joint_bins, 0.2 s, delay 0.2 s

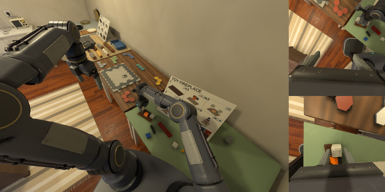R joints -37 91 25 39 -43 71 -17, 474 252 44, 0 1 -100, 98 -20 0, 43. L joints 25 -10 -1 91 -18 90 -28, 286 439 401, 0 0 -100, 0 -100 0, 110. Torso joints 554. Base. Camera 43 35 764, 59 27 -76, 42 -91 0

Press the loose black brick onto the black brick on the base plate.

128 123 128 131 129 130 129 101 128 128 128 128 128 128 128 255 128 128 128 128
